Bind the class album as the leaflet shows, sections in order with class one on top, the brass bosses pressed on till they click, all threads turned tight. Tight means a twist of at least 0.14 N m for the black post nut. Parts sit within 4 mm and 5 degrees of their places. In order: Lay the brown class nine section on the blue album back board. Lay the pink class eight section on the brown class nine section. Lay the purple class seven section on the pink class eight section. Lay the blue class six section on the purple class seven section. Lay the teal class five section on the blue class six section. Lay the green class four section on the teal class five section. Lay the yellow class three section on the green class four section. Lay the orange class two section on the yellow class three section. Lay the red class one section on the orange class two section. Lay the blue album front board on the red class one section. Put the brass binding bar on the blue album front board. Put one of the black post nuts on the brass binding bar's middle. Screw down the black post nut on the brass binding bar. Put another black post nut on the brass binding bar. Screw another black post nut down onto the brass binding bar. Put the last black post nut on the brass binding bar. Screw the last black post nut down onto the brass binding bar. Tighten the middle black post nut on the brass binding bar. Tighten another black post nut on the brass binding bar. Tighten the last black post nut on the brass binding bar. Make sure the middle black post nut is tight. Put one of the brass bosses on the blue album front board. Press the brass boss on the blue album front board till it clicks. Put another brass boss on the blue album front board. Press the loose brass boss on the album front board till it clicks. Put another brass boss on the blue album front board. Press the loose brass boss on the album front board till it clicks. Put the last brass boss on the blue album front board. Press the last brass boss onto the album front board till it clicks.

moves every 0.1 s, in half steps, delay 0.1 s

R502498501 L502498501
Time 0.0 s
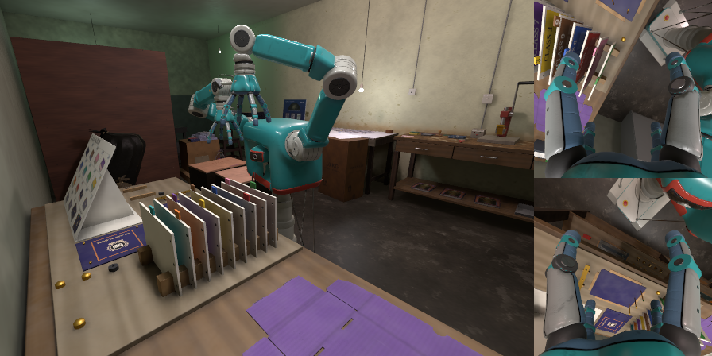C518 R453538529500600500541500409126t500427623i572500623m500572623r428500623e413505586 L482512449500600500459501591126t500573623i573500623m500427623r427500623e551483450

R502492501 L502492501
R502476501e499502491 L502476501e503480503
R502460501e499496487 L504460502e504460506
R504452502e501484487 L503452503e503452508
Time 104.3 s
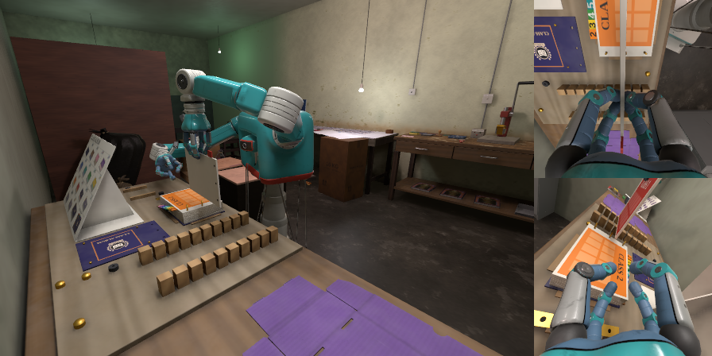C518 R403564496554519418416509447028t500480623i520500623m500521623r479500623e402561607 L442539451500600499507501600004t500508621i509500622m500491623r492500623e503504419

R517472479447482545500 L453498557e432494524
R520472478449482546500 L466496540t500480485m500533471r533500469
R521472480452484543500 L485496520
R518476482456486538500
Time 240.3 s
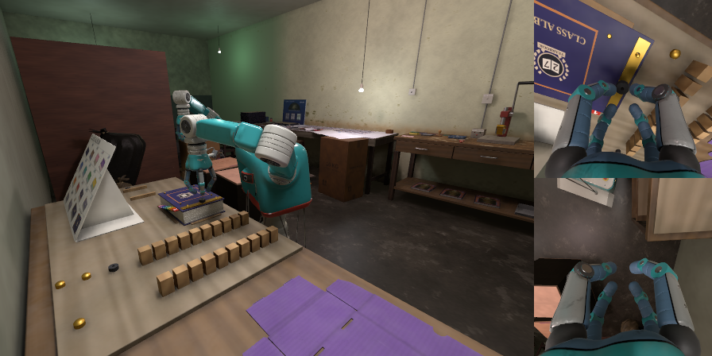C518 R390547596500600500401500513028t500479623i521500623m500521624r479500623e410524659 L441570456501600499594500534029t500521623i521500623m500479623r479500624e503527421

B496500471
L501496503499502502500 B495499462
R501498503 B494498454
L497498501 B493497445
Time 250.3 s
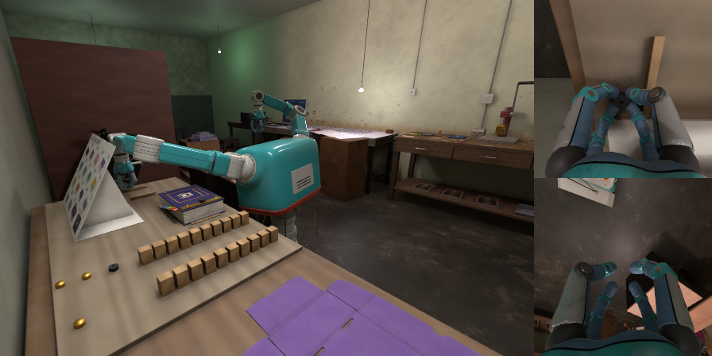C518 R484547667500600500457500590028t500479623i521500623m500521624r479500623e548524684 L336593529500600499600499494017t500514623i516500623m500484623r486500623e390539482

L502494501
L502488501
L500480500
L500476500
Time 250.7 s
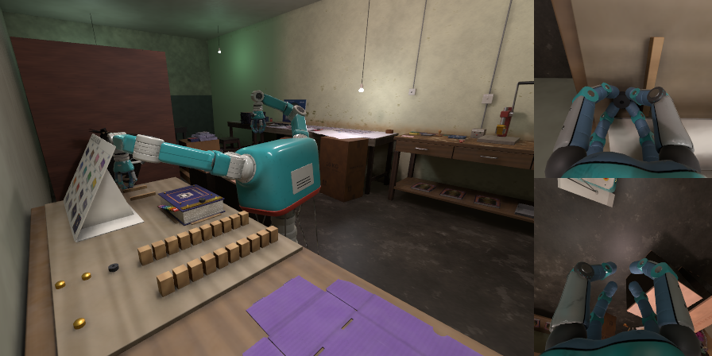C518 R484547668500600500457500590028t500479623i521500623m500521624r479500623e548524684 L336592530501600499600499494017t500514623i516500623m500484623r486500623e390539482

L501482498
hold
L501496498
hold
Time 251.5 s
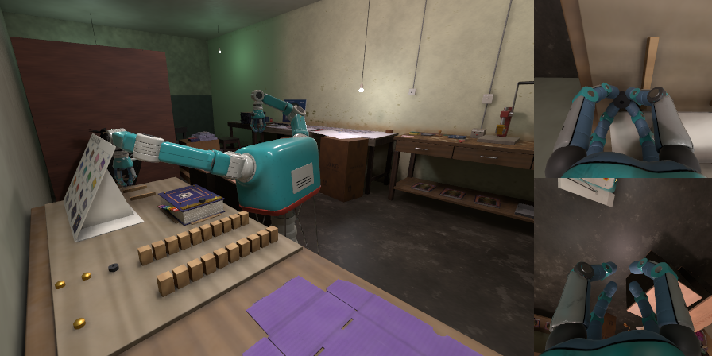C518 R484546667500600500457500590028t500479623i521500623m500521624r479500623e547524685 L336588530501600499600499494017t500514623i516500623m500484623r486500623e390538483

R503446497e494464500 L502444496e496482498
R503444499e498456495 L501444498e497478503
R500448500e500456496 L500450500e498478504
R500458500e502458496 L500458500e498478504
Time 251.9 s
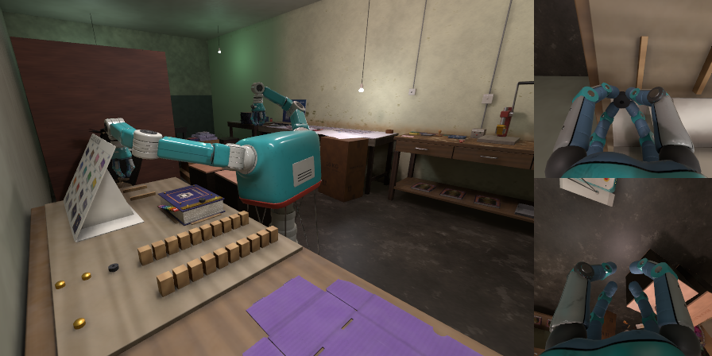C518 R484534667500600500457500590028t500479623i521500623m500521624r479500623e545517685 L336576530501600500600499494017t500514623i516500623m500484623r486500623e390535483

R500472500e504464500 L500472500e497484501
R500488500 L500488500e497500501
hold
hold
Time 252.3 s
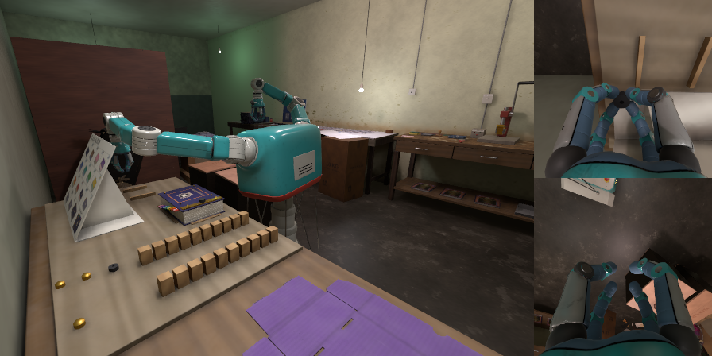C518 R484530667500600500457500590028t500479623i521500623m500521624r479500623e546510685 L336572530501600499600499494017t500514623i516500623m500484623r486500623e389531483

hold
Lt500492496m501513493
R501496498 L502496496m501513493 B500499498
Lm501513494 B500499489
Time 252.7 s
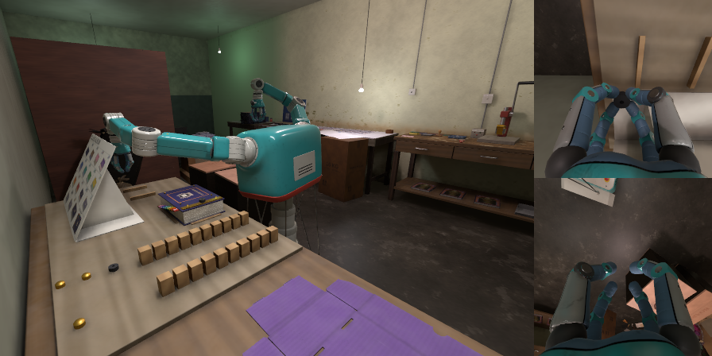C518 R484530667500600500457500590028t500479623i521500623m500521624r479500623e546510685 L336572530501600499600499494016t500514623i516500623m500484623r486500623e389532483

R501498498 Lm501513494 B500499473
R505498498 L503496503m501513494 B500499455
Lm502513494 B500497443
R502498501498502499500 L498498504i487501494m502513494 B499496436
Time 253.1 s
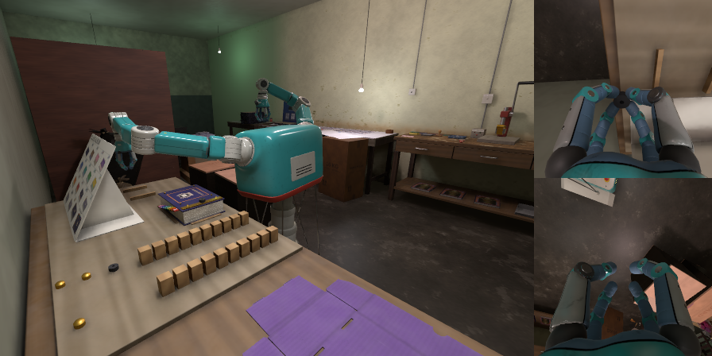C518 R494530669500600501465499594028t500479623i521500623m500521624r479500623e554510682 L334572545501600499599499485017t500514623i516500623m500484623r486500623e384532492

Li487501494m502513494 B499494435
R503496499 Li487501494m502513494 B500491442
Li487501494m502513494 B500489453
Li487501494m502513494 B499487469
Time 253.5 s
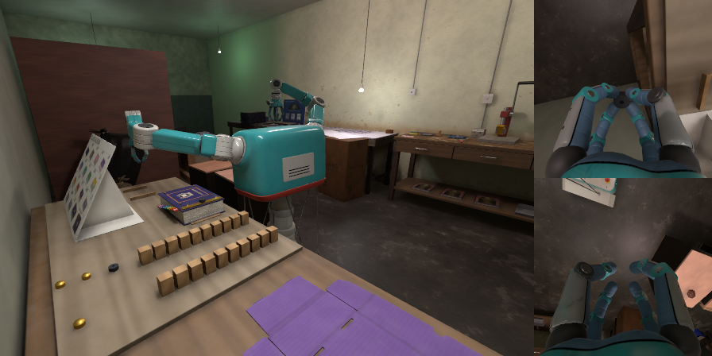C518 R514529670500600500484500599028t500479623i521500623m500521624r479500623e576510671 L334572578501600499595499467017t500514623i516500623m500484623r486500623e374532517

R499496497 L500496494i487501494m502513494 B499486485
R498496495502498501500 L501494492i487501494m502513494 B496485494
Li487501494m502513494 B489484498
Li487501493m502513493r512501493 B482485494
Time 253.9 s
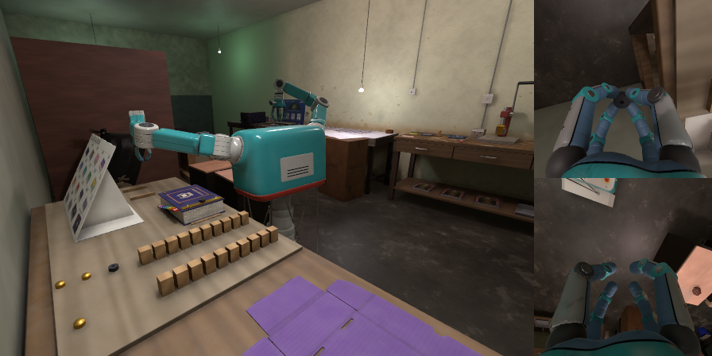C518 R516530669500600500485500599028t500479623i521500623m500521624r479500623e581510668 L335572580501600499594499466017t500514623i516500623m500484623r486500623e372532522

Li487501493m502513493r512501493 B475487483
L504496500i487501494m502513494r512501494 B468488479
Li487501494m502512494r512501494 B461489478
R504496495 L503496497i487501494m502512494r513501494 B454490478
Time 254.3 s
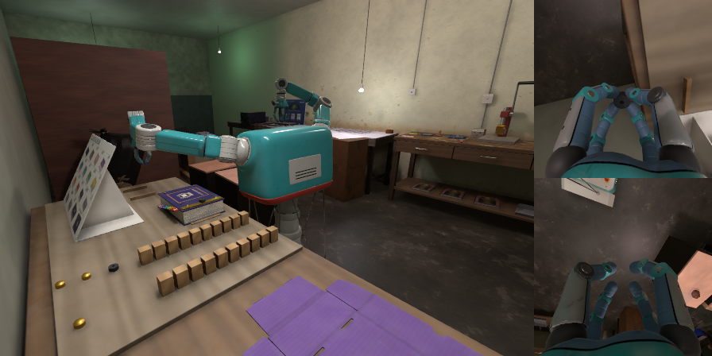C518 R521530659500600500482500598028t500479623i521500623m500521624r479500623e585510661 L342572566501600499595499468016t500514623i516500622m500484623r486500623e380532508

R505496498 Li487501494m502513494r513501494 B448491478
Li487501494m502513494r513501494 B443492478
Li487501493m502513494r513501493 B439493478
Li487501493m502513494r513501493 B435495478
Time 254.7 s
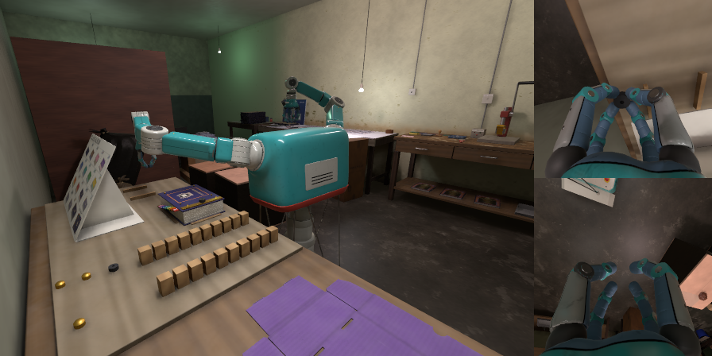C518 R535530641500600500482500598028t500479623i521500623m500521624r479500623e598510644 L356572547501600499595499468016t500514623i516500622m500484623r486500623e394532491

Li487501493m502513494r513501493 B431496478
Li487501494m502513494r513501494 B430497479
Li487501494m502513494r513501493 B428498480
Li487501494m502513494r513501493 B428499482
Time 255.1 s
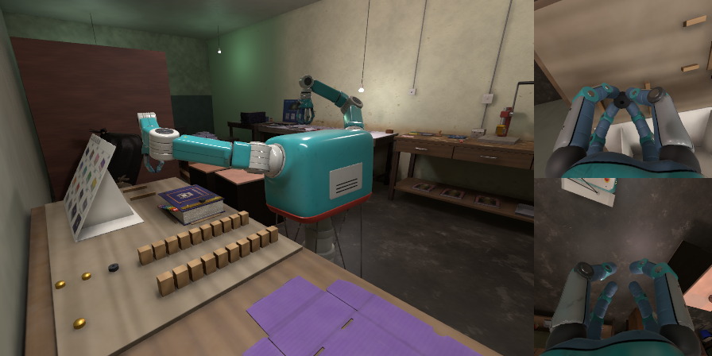C518 R554530617500600500483500598028t500479623i521500623m500521624r479500623e616510620 L374572524501600499595499468017t500514623i516500622m500484623r486500623e411532468

R499498497 L500498496i487501494m502513494r513501494 B429499484
Li487501494m502513494r512501494 B430500485
Li487501494m502513494r512501494 B432501486
R503496499 L502496501i487501493m502513494r513501493 B437501488
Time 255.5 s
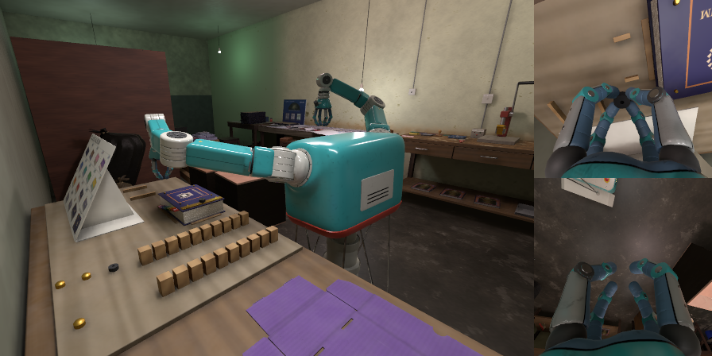C518 R573530592500600500483500599028t500479623i521500623m500521624r479500623e635510595 L393572500501600499594499467017t500514623i516500622m500484623r486500623e429532444

Li487501493m502513494r513501493 B440501489
Li487501493m502513494r513501493 B446501490
Li487501494m502513494r513501494 B451502491
Li487501494m502513494r513501494 B458502491
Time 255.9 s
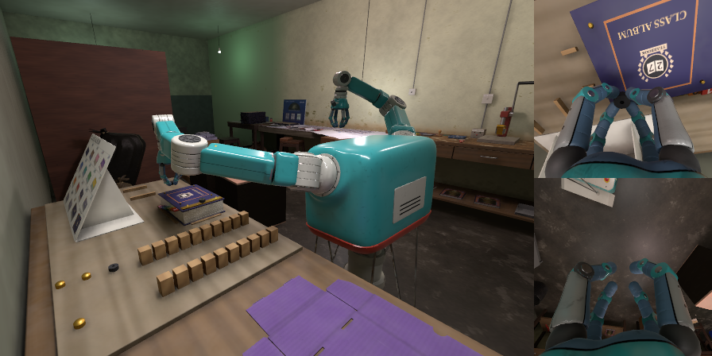C518 R588529572500600500483500599028t500479623i521500623m500521624r479500623e650510575 L407572481501600499594499467017t500514623i516500622m500484623r486500623e444532424

Li487501494m502513494r513501494 B465502493
Li487501493m502513494r513501493 B472502494
Li487501493m502513494r513501493 B480502495
Li487501493m502513494r513501493 B488502497
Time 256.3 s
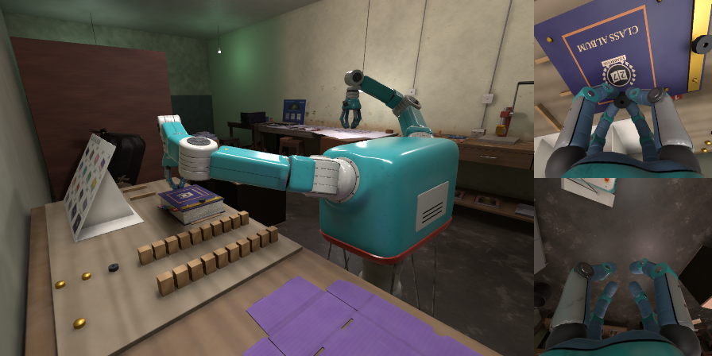C518 R597530561500600500484500599028t500479623i521500623m500521624r479500623e661510561 L416572471501600499594499466017t500514623i516500622m500484623r486500623e453532413

Li487501494m502513494r513501493
Li487501494m502513494r513501493
Li487501494m502513494r513501493
Li487501493m502513494r512501493
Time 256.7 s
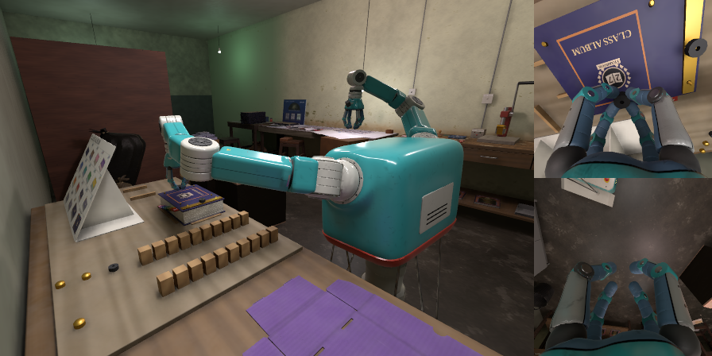C518 R599530560500600500485500599028t500479623i521500623m500521624r479500623e663510558 L417572471501600499594499466017t500514623i516500622m500484623r486500623e455532411

Li487501493m502513494r512501493
Li487501493m502513494r512501493
Li487501494m502512494r512501494
Li487501494m502512494r512501494
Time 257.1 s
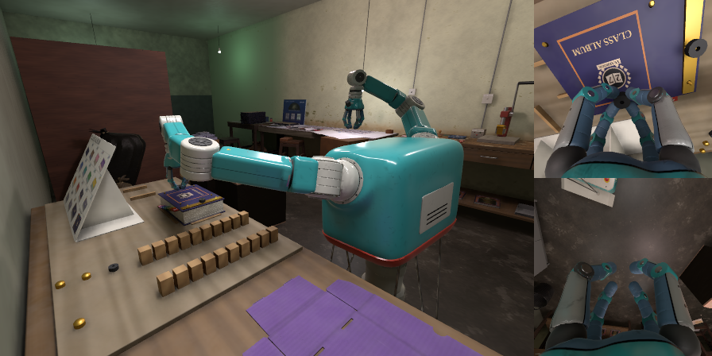C518 R599530560500600500485500599028t500479623i521500623m500521624r479500623e663510558 L417572471501600499594499465017t500514623i516500622m500484623r486500622e455532411

Li487501494m502513494r512501494
Li487501493m502513494r512501494
L501492498500494500500i487501493m502512494r512501494 B500500500
L503478499500474500500i487501493m502512494r512502494
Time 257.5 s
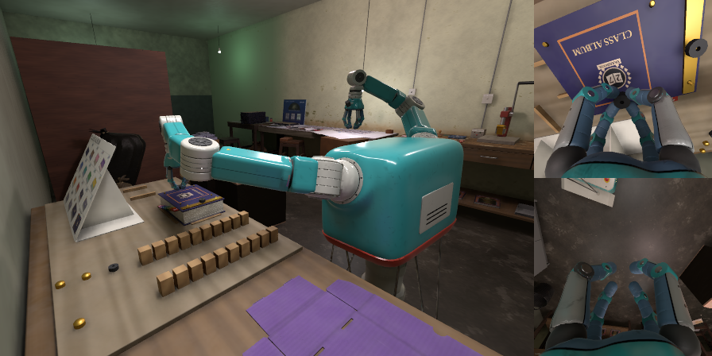C518 R599530560500600500485500599028t500479623i521500623m500521624r479500623e663510558 L417572471501600499594499466017t500514623i516500622m500484623r486500622e455532411

L505468498500452500500i487502494m502512494r512502494
L512472496500432500500i487502494m502512494r512502494
L517482494498418499500i487502494m502512494r512502494
L521490496498412499500i487502493m502512494r512502494
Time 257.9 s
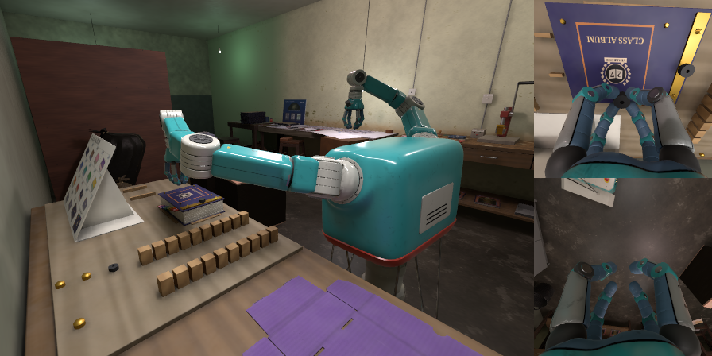C518 R599530560500600500485500599028t500479623i521500623m500521624r479500623e663510558 L419567470501600499600499505017t500514623i516500622m500484623r486500623e455530411

L523496496500410500500i487502493m502512494r512502494
L524498495500412500500i487502493m502512494r512502494
L525498493500412500500i487502493m502512494r512502494
L524498495498410499500i487502494m502512494r512502494
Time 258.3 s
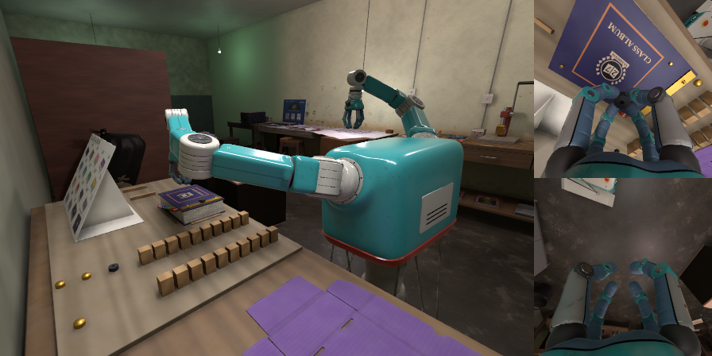C518 R599530560500600500485500599028t500479623i521500623m500521624r479500623e663510558 L423566470501600499581500558016t500514623i516500622m500484623r486500623e455529408

L524498495499412497500i487502494m502512494r512502494
L524498495501412498500i487502494m502512494r512502494
L524498495500412500500i487502493m502512494r512502494
L524498495498410499500i487502493m502512494r512502494
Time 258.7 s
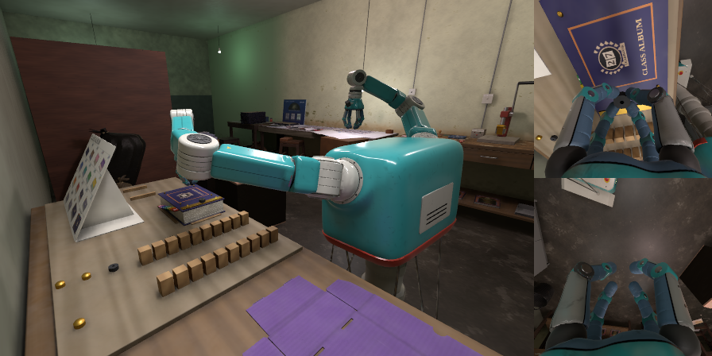C518 R599530560500600500485500599028t500479623i521500623m500521624r479500623e663510558 L428567469501600500521500598016t500514623i516500622m500484623r486500623e456529404

L526498495498410499500i487502493m502512494r512502494e504490484
L524498495498412499500i487502493m502512494r512502494e505490483
L524496495500412500500i487502494m502512494r512502494e503492486
L524498495498410499500i487502494m502512494r512502494e503496486
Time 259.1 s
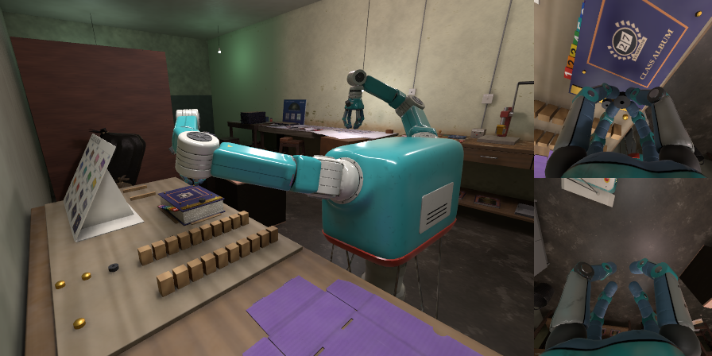C518 R599530560500600500485500599028t500479623i521500623m500521624r479500623e663510558 L433567468501600499457501590016t500514623i516500622m500484623r486500623e456527401

L524498495498410499500i487502494m502512494r512502494e503496486
L524498495500412500500i487502493m502512494r512502494e503496488
L523498496500412500500i486502493m502512494r512502494e503492493
L523498496498410499500i486502493m502512494r512502494
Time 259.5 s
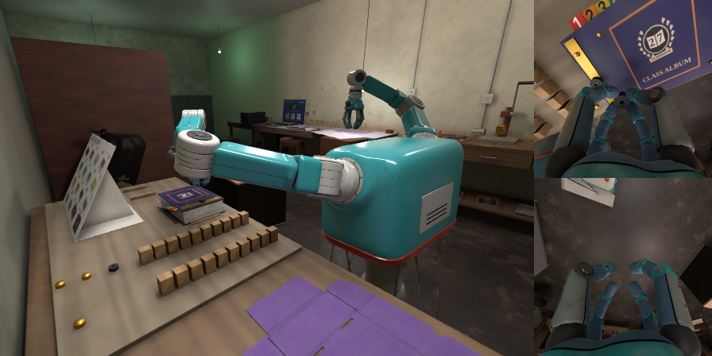C518 R599530560500600500485500599028t500479623i521500623m500521624r479500623e663510558 L438567467500600500411500545016t500514623i516500622m500484623r486500623e457526399

L524498495498412499500i487502493m502512494r512502494
L522498494498412499500i487502493m502512494r512502494
L522498494498410499500i487502493m502512494r512502494
L524498495500410500500i487502494m502512494r512502494
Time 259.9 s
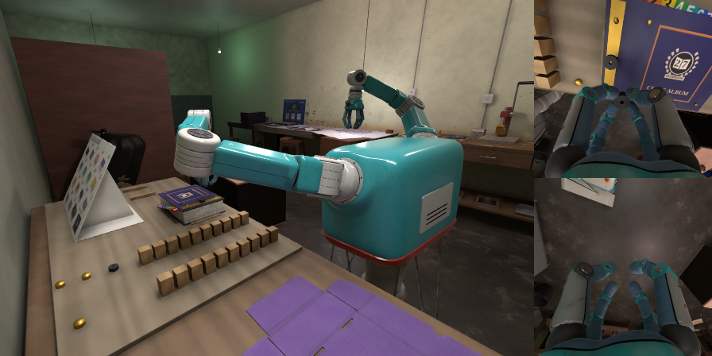C518 R599529560500600500485500599028t500479623i521500623m500521624r479500623e663510558 L443567466501600499402500481016t500514623i516500622m500484623r486500623e457525397

L524498495500412500500i487502494m502512494r512502494
L524498495498410499500t500491496i487502494m502512494r512502494
L524498495498412499500i486502493m502512494r512502494
L521500496498416499500i486502493m502512494r512502494
